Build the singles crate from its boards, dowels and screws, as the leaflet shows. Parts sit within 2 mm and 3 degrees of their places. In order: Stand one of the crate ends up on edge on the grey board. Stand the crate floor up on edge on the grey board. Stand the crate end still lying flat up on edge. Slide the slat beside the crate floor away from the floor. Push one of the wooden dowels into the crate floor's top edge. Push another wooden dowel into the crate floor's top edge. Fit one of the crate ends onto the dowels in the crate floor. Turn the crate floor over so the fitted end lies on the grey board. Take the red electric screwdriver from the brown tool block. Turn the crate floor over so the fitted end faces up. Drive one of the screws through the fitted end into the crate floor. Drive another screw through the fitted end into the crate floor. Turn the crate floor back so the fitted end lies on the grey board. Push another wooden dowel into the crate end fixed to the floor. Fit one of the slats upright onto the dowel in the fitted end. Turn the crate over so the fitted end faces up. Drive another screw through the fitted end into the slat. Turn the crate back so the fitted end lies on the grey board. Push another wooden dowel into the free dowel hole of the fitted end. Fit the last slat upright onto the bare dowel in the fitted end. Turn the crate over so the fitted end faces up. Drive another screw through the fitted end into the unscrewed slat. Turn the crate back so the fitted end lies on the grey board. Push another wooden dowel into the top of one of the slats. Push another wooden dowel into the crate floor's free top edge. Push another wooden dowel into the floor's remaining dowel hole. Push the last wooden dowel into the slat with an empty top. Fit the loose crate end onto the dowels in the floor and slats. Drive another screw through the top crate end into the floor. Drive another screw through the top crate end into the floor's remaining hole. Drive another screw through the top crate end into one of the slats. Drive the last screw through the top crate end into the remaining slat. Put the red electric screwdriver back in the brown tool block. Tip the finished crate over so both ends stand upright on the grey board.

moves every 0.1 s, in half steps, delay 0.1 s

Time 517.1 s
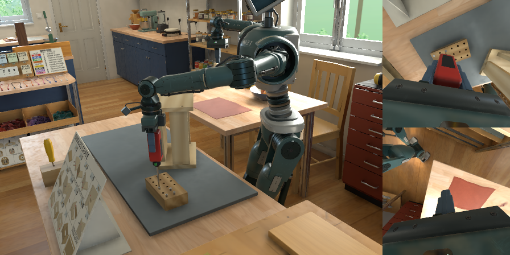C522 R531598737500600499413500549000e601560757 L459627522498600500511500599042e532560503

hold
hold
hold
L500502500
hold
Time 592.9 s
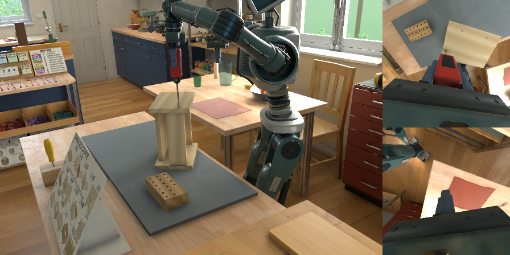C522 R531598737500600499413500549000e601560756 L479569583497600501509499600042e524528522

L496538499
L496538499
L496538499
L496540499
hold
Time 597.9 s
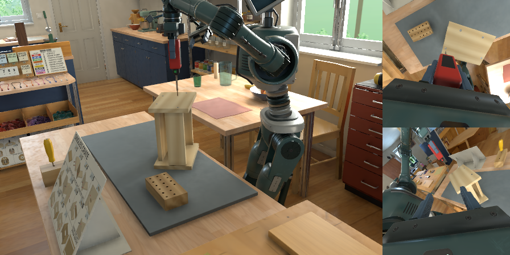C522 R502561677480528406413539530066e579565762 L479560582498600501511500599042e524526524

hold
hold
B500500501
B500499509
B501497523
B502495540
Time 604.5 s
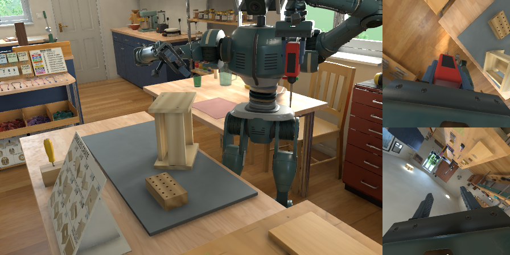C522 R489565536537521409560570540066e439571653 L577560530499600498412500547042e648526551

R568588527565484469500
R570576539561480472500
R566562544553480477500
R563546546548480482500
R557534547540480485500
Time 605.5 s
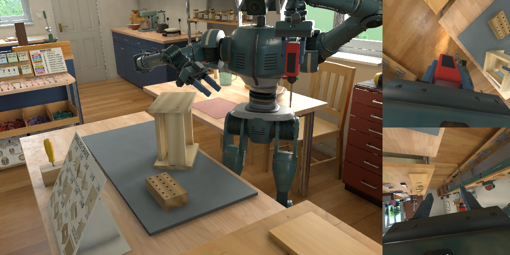C522 R515588554570557456553501585066e441575641 L577560530498600498412500547042e648525551

hold
R500500500502500500500
hold
R500500500500500500500
L488504504500490500500
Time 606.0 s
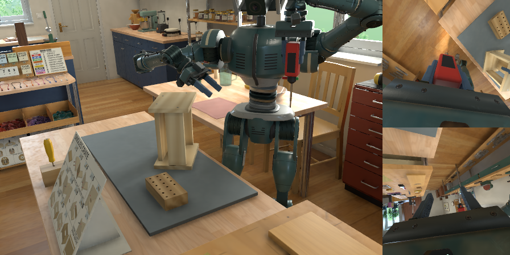C522 R516588554570557458552499585066e441575641 L577560530498600498412500547042e648525551

L473514510500476500500
L458526516500462500500
L444534517500452500500
L438536520500444500500
L436538520500442500500
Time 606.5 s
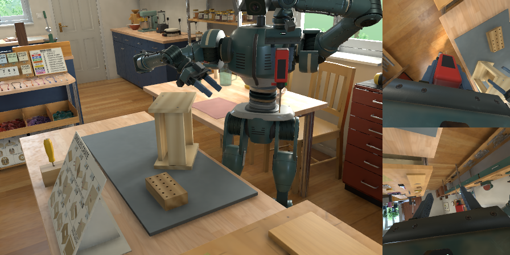C522 R516588554570557457552500585066e441575641 L567567533499600498402500518042e642524550

L434538523500442500500
L434538521500442500500
L434538521500442502500e438486504
L436538520500440502500
R500498500 L436538522498440500500
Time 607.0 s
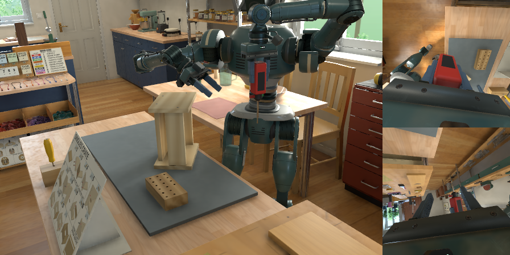C522 R516588554570557457552500585066e441575641 L550578539501600498406500465042e626521549

L436538520498442500500
L436538520500442500500
L438536520500444500500
L448530517498452500500
L459524513498462500500
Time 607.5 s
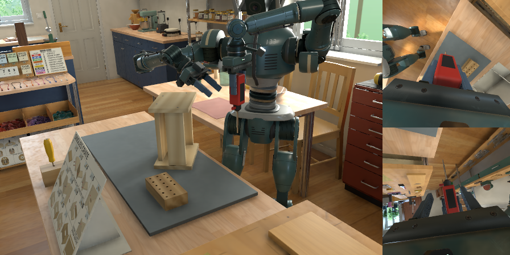C522 R516588554570557457552500585066e441575641 L533588544502600498437500422042e608520551

L477512509500478502500
hold
hold
hold
hold
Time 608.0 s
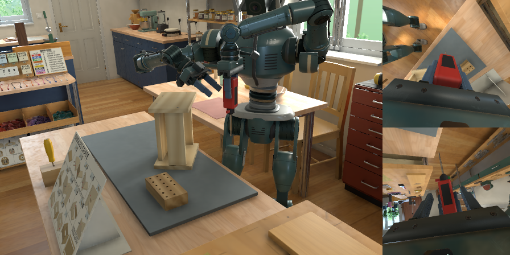C522 R516588554570557457552500585066e441575641 L529591546502600498448500415042e602521553

R507502495500502500500 L500498500
R517506488
R524508481500502502500
R525510477500504502500
R531518476
R535526477
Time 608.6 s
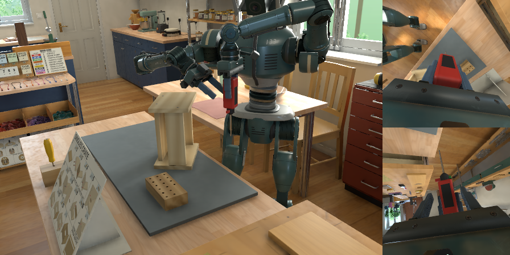C522 R520589550569557456554500584066e442576636 L529591546502600498448500415042e602521553

R536528479
R532524482
R524518487
R515512490
R507506495
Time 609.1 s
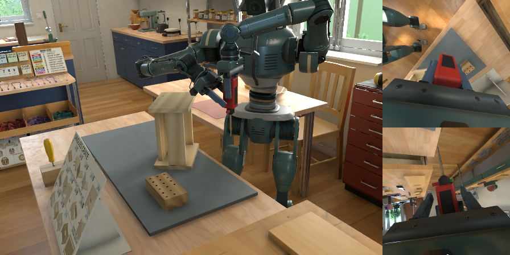C522 R528596545569558456554500584066e445579627 L529591546502600498448500415042e602521553

hold
hold
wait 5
R498498500500500500460
R498498500500500500460
R500500500500500500460
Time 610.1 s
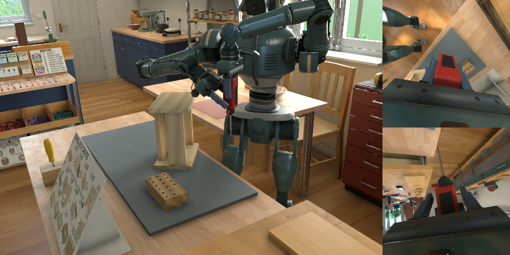C522 R529597544569557456554500584066e446579627 L529591546502600498448500415042e602521553

hold
R500500500500500500460
R500500500500500500460
R500500500500500500460
R500500500500500500490
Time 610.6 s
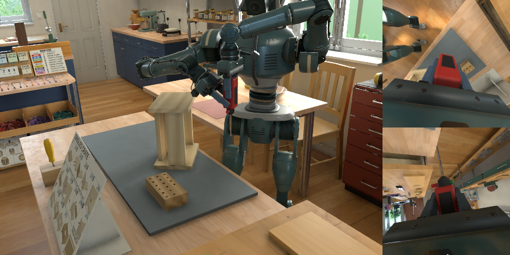C522 R529597544569558456554500584042e446579627 L529591546502600498448499415042e602521553

R500500500500500500490
R500500500500500500490
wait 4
L500500502500500498524
hold
L500500500500500500500
hold
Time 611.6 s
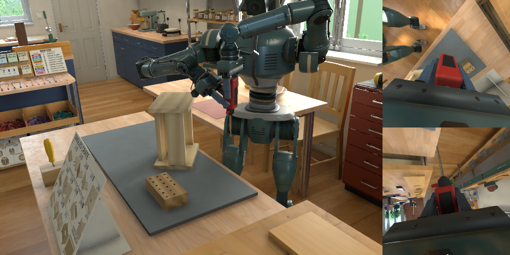C522 R529597544569558456554500584042e446579627 L529591546503600498448500415056e602521553

hold
hold
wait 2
L500488500
L500472500
L500456500
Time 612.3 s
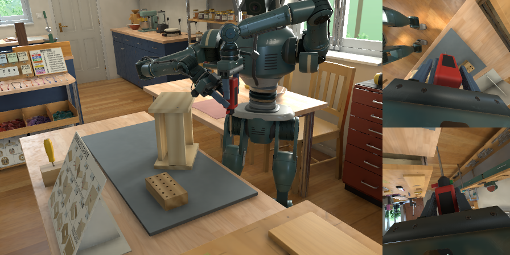C522 R529597544569558456554500584042e446579626 L529590546502600498448500415066e602521553

L500446502
L500434502
L500426500
L500430502
R496498501 L500444502
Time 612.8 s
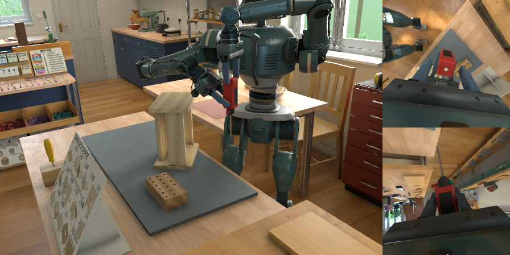C522 R529597544569558456554500584042e446579626 L529575546502600498448499415066e603516556

R484494504500504498500 L500468500
R469492508500508498500
R449488513500514498500 L500500500
R431486511500520498500
R414484507500528498500
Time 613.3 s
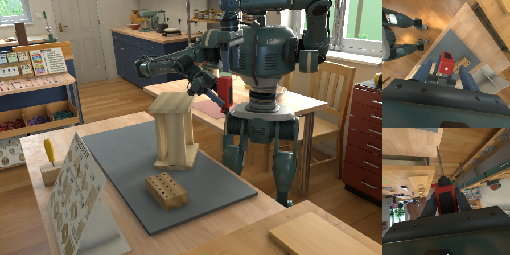C522 R523595546567557452559500581042e443578632 L529567546502600498448500415066e603514558

R401486499500536500500
R392484494498542500500
R388486492498546500500
R386488495500548500500
R385488497500548500500
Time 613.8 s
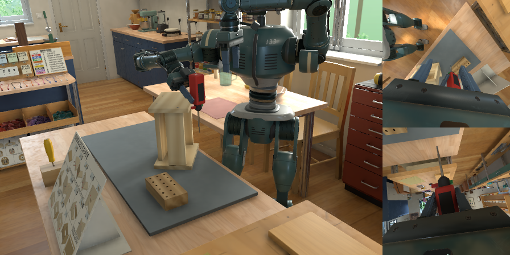C522 R496592546547556432582499557042e440574650 L529567546502600498448500415066e603514558

R383494503500546502500
R382500509500546502500
R383504515500546500500
R382506519500544500500
R382508519500544500500
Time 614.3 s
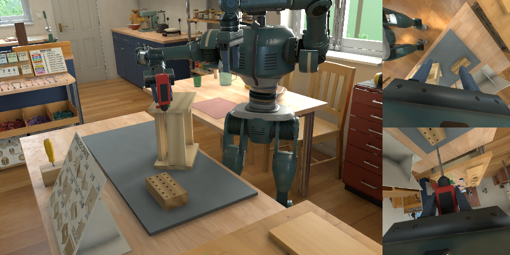C522 R465591548515557419598499517042e440571664 L529567546502600498448500415066e603514558

R382510521500544500500
R384516525498544502500
R385520531498542502500
R390528537500540500500
R392532538500540500500
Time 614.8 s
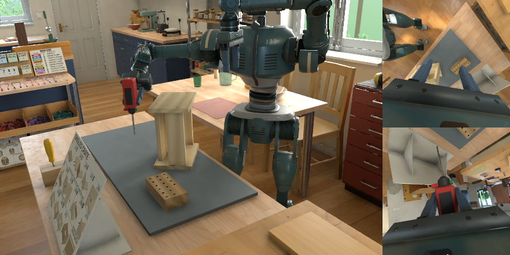C522 R434595554482556419597500478042e441569673 L529567546502600498448500415066e603514558

R394536540500540500500
R394538540500538502500
R394536540500538502500
R397534542500540500500
R400536541500538500500
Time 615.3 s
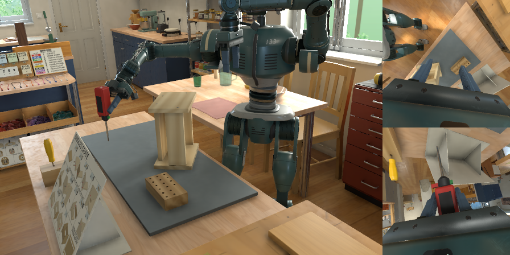C522 R405605565455556431583500445042e442568677 L529567546502600498448500415066e603514558

R403536543500534502500
R409538544500530502500
R415538543500528500500
R419540543500526500500e496506482 Le498500500
R423540540500526500500
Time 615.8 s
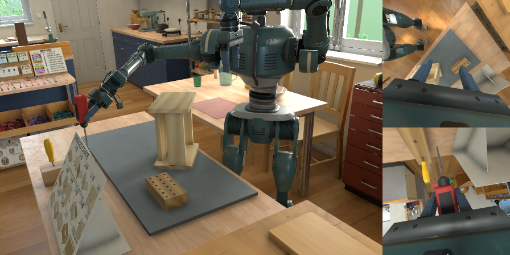C522 R378616578435557450561499421042e441571673 L529567546502600498448499415066e603514558

R436538533500522502500
R453540524500514500500
R473534512500508500500
R491526505
hold
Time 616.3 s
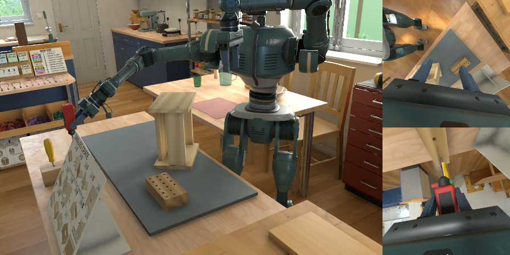C522 R364626584428557459549499413042e441574669 L529567546502600498448500415066e603514558

R500502500
R500498500
hold
hold
R496506501
R492514499
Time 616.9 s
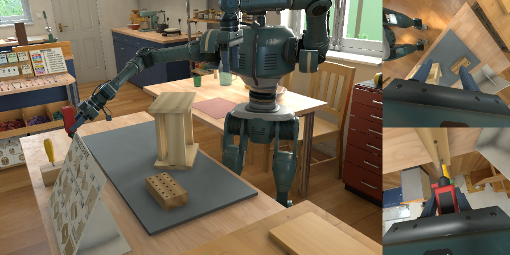C522 R364628584428557460549500413042e441574668 L529567546502600498448500415066e603514558

R492520497
R494518497
R496518499
R498518500
R502518500
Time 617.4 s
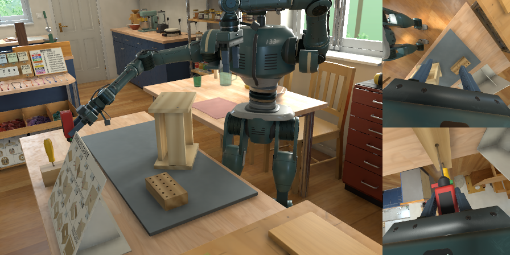C522 R362633584428557460549500413042e440577665 L529567546502600498448500415066e603514558

R502516500
R500508500
hold
hold
hold
R502510502
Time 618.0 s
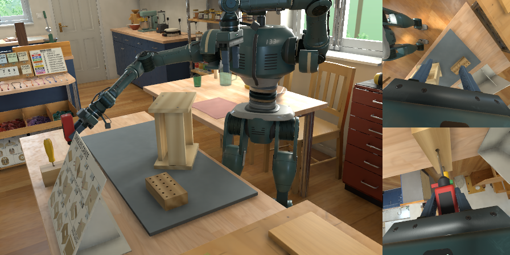C522 R362636584428557460549500413042e440578664 L529567546502600498448500415066e603514558

R502522502
R500534500
R500536500
R502534500
R500526502
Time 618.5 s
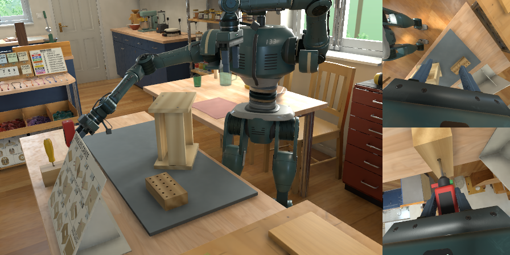C522 R362644584428557460549500413042e441581662 L529567546502600498448500415066e603514558

R500520502
R500516500
R502512500
R502508500
hold
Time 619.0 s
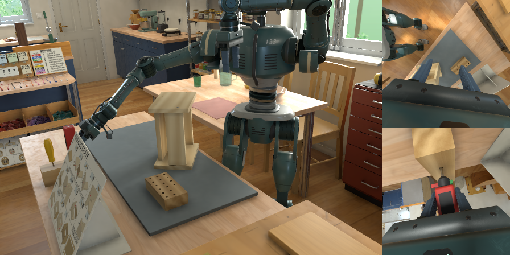C522 R362649584428557460549500413042e441584660 L529567546502600498448500415066e603514558

hold
R500500500
R500504500500500500524
hold
hold
hold
